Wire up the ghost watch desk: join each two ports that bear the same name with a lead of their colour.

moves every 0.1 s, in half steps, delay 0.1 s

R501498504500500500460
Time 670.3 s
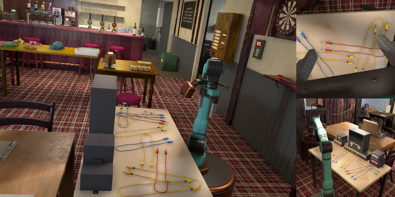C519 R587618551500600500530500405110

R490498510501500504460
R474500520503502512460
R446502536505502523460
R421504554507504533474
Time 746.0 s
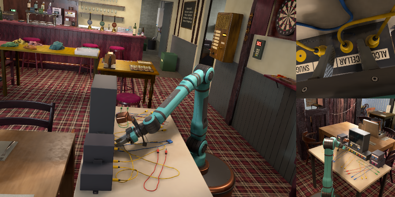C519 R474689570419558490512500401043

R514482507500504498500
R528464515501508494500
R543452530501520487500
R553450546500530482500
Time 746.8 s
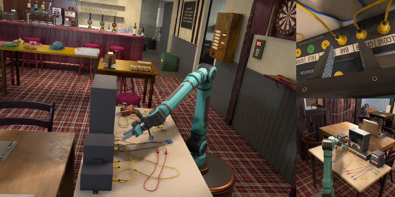C519 R485681579425566508490500401043

R572498577500556492500
R572500577499556494500
R572500577499556494500
R572498577499556494500
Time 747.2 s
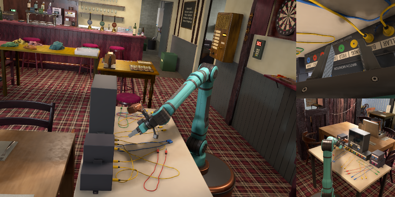C519 R495681590433569527462500407043

R572500577499556494500
R572500577497556495500
R572500579497558497500
R574500578497558497500
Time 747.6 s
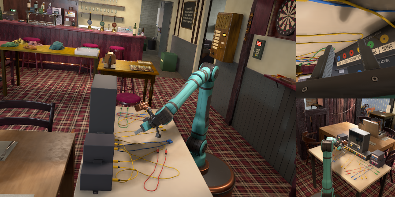C519 R506681601445572543438500421043

R574500578497558497500
R574502576497556497500
R574500576497556497500
R574500576497556497500
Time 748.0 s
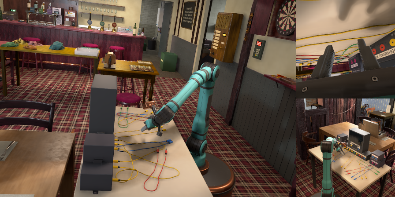C519 R516681612461573555418499443043

R574500576495556497500
R573502574495556497500
R573502574495556497500
R573500574495556497500
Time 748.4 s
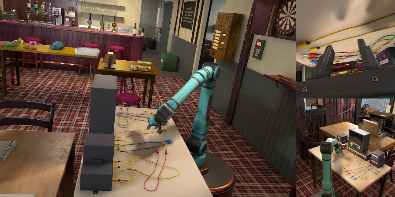C519 R526682621476575562407500464043

R574500576496558499500
R573500574496558499500
R573500574496556499500
R570502569496552499500
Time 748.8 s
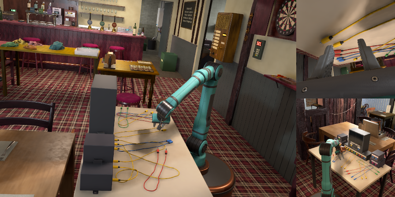C519 R538682633498577564400500496043

R560500559496546501500
R549500547496536501500
R531498530498524500500
hold
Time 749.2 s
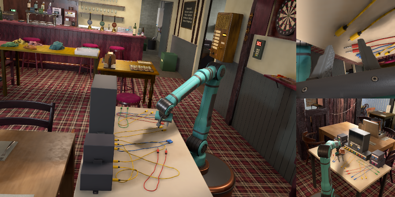C519 R547683642512579561402500520043

hold
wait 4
R502500502
hold
hold
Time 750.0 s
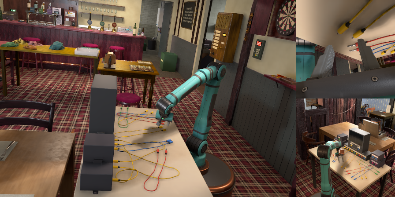C519 R548683643514579560403500523043

R504506507506500499500
R505514513512500497500
R507528521522500495500
R508538527529502494500
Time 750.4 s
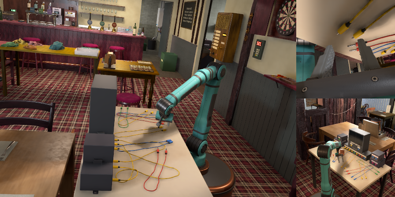C519 R549683644515578561403500523043

R509546531535502492500
R511550530535502491500
R507550525529500492500
R505546515521500493500
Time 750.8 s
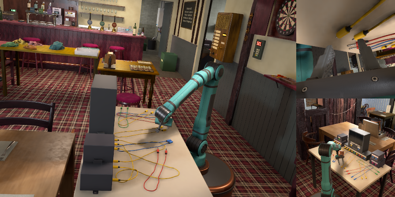C519 R550690648518566573403500524043

R504532507514500497500
hold
hold
hold
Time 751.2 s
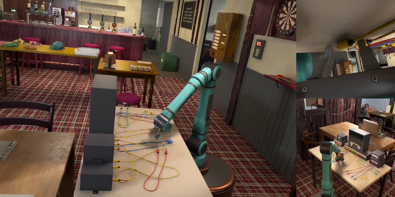C519 R550696650520558579403500524043

hold
R500498502500500500460
R500498502500500500460
R500498502500500500465
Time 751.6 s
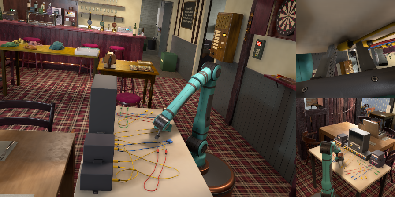C519 R550696650520558579403500524024

hold
hold
hold
R498476498496496501500
R491454494494492501500
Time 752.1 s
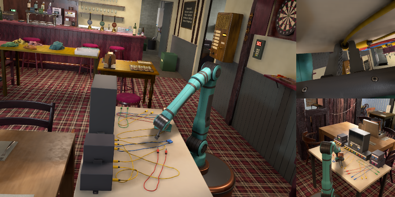C519 R550696650520558579403500524013

R476430485486480503500
R460420476482468504500
R445430465482456502500
R438446458486450501500
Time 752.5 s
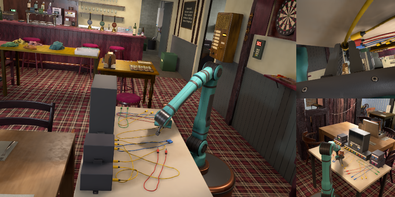C519 R547688648513562577401500517013

R433468453492446502500
R430482452496444501500
R430490450498444502500
R430496450498442500500
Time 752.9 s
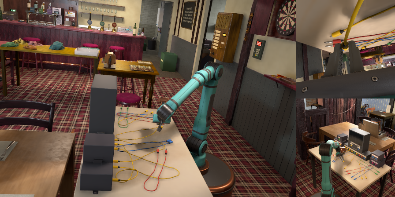C519 R539682642496566575400501494012

R428498450498442502500
R428498450500442500500
R428498450500442502500
R429498448500442502500
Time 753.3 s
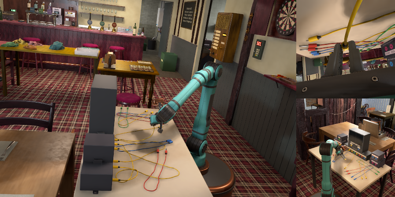C519 R527682634472567569407501462012

R429500448498442502500
R429500448498442500500
R429500448498442500500
R430498450498442500500
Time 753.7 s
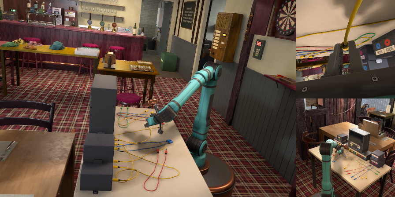C519 R516682626453567558422501437012

R430498450498442502500
R430498450498442502500
R431498447498442502500
R431500447498444502500
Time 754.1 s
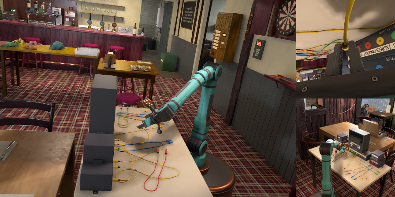C519 R505682618439567542444501417012

R431500447498444500500
R431500447500442500500
R431498447500442500500
R432498449498442502500
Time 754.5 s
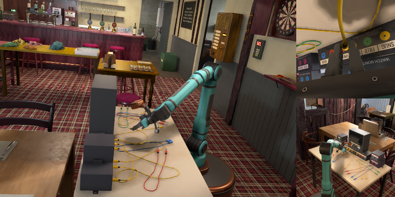C519 R495682609429567522470501405012

R434500449499444504500
R436502450498444509500
R441510453497448515500
R448518458496452521500
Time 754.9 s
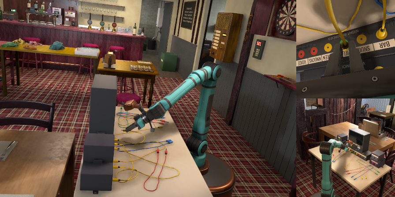C519 R485682602425566501499501400012

R461534470496464519500
R473544479497476513500
R485540489497486507500
hold
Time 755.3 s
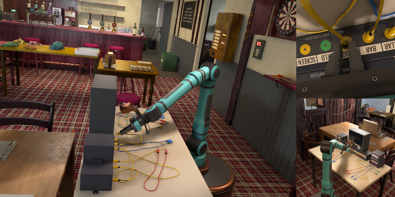C519 R478685596421560485519501402012

hold
hold
hold
hold
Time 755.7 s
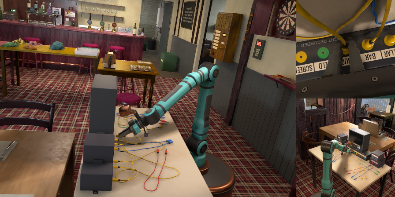C519 R476689595421558481523500403012

R496496501500502500500
R490496500
R484496501
R482496500
R480496500498502502500
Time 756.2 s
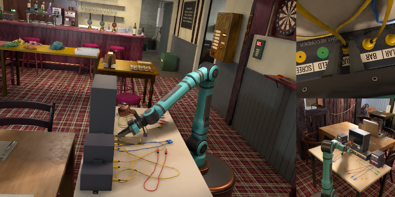C519 R475689595421558482522500403012

R479498498499502504500
R484498499
R487498499499500504500
hold
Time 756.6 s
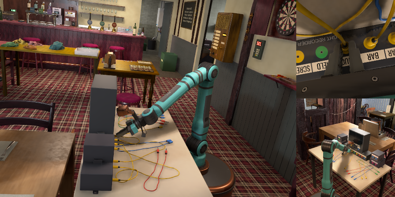C519 R472689595420557482522500402012

hold
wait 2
R487496499499500504500
R482496500499498506500
R477496499
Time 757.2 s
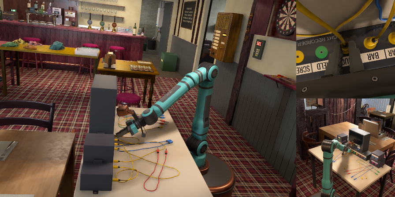C519 R472689595419557482522500402012

hold
R481498498499500504500
hold
hold
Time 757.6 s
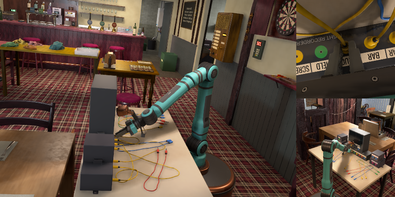C519 R471689595419556482522500402012

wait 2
R494498499498500502500
R504498501500500500500
R507498503
R507498503
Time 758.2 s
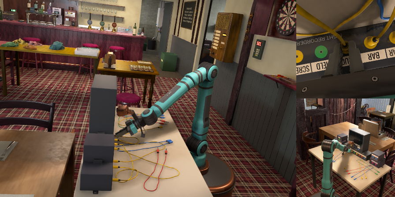C519 R471689595419556482522500402012

hold
hold
hold
R505498503500500500526
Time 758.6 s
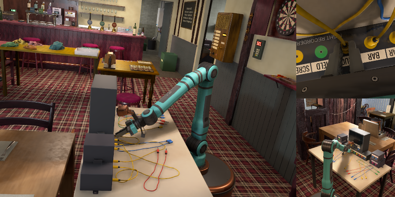C519 R471689595419555482522500402012

R502498502
hold
R502496502
R513482505501504496500
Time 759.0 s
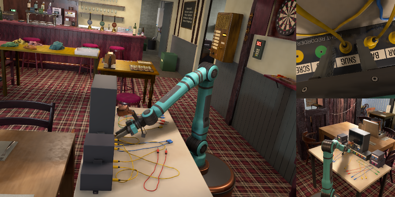C519 R472689595419556482522500402038

R527464513501508494500
R538452523501518487500
R546452531502528479500
R550462541503538477500
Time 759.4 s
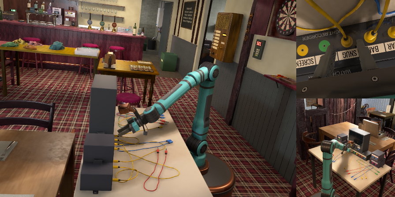C519 R475685597420558486517500401038

R555474546501546477500
R558484549501550484500
R558490551499554488500
R557496555500554492500
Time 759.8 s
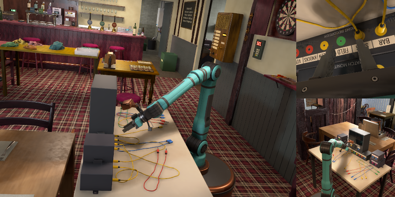C519 R483681603426567504494500400038

R557500555499556494500
R557500555499556496500
R559500555499556496500
R559500555499556496500
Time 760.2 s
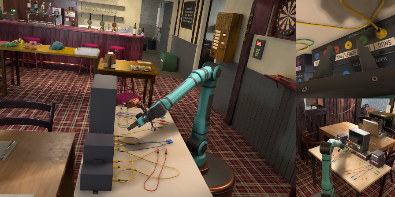C519 R491681611432569524467499406038

R559500555499556496500
R559502555499556496500
R559500555499556496500
R559502555497556497500
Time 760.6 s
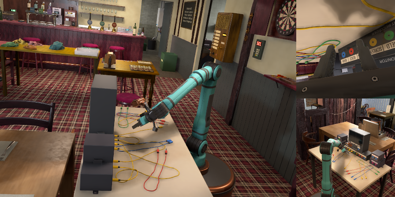C519 R500681619443571541442500419038

R559500555497556497500
R559500555497556497500
R559500555497556497500
R559500555497556497500
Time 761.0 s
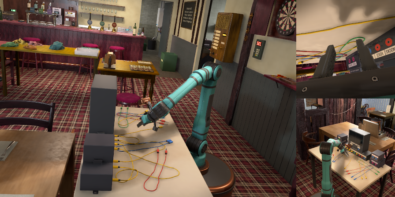C519 R509682627458573554421500438038

R559500555497556497500
R559500555498556498500
R559500555498556498500
R559500555496556499500
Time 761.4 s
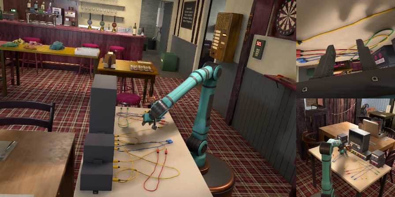C519 R516682633473575561408500460038

R560500553496556499500
R560500553496556499500
R560500553496556499500
R560502553496556499500
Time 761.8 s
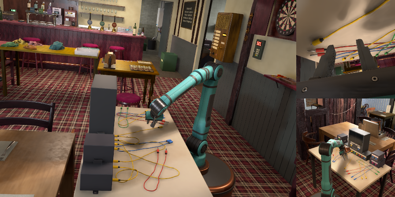C519 R526682642494576564400500491038

R560500553496556499500
R560500551496554501500
R557500547496552501500
R550500541498544500500
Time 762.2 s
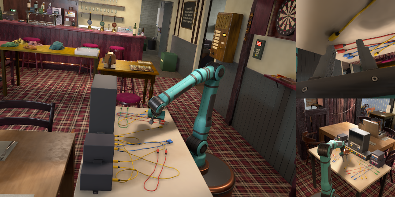C519 R534683649510578562401500516038

R539500530498536500500
R527498521
R515498511
hold
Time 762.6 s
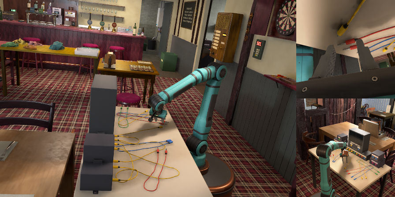C519 R541683654522579558407500537038

hold
hold
R503506505505500497504
R507514513511500496500
R510526520521498491500
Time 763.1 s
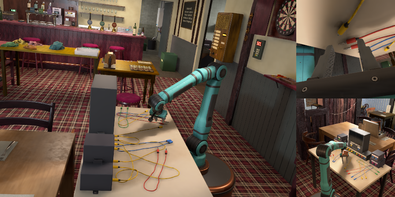C519 R541683655524578558407500538042

R514536528528496488500
R517544531532496487500
R515550530534496487500
R513550522528498490500
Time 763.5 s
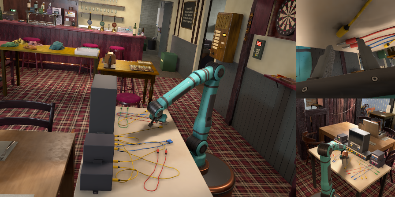C519 R543688658526570567407500537042

R507546515521498491500
R504532507
hold
R502506502502500500500
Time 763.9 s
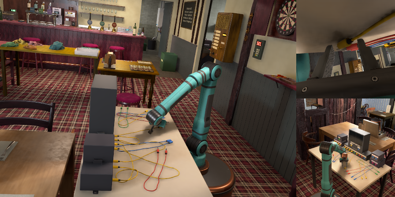C519 R544696661529559576407500536042

hold
hold
hold
R500498502500500500460
R500498502500500500460
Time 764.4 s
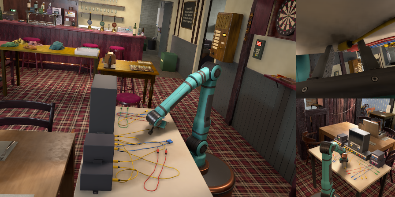C519 R544696661529558576407500536042

R500498502500500500462
hold
hold
hold
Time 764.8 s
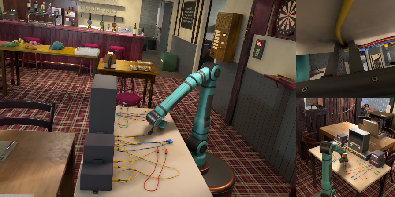C519 R544696661529558576407500536012

R498478492498496500500
R494456481494492501500
R483432450489482504500
R473422422485470505500
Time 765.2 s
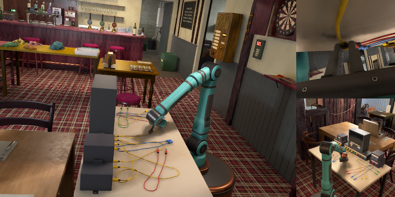C519 R543693659527559576406500534012

R462428391483460506500
R454444373486452503500
R451464359490446502500
R448480352494444501500
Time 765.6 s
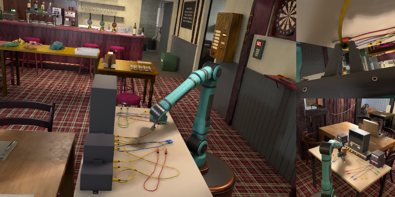C519 R539684646513565575402500518012

R447492348498444500500
R447496348498444500500
R447498348500442500500
R447498348498442500500
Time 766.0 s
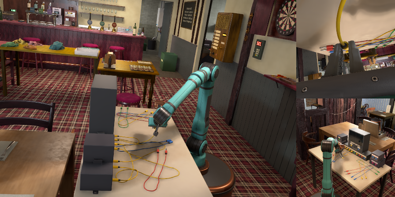C519 R530681621489566574401500486012

R445498348498442500500
R445500348498442500500
R445500348498442500500
R445500346500442500500
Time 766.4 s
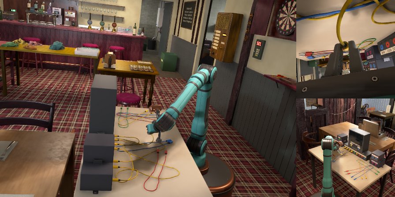C519 R521681598469567567410501457012

R445498346500442500500
R445498346500442502500
R445498348498442502500
R447498348498442502500
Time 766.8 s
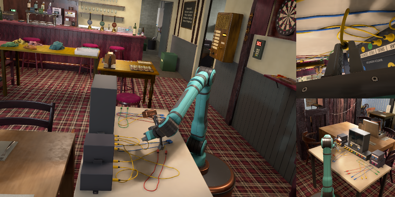C519 R513681575451567556426501433012

R447498346498442500500
R447498346498442500500
R444498344498442500500
R445498346498442500500
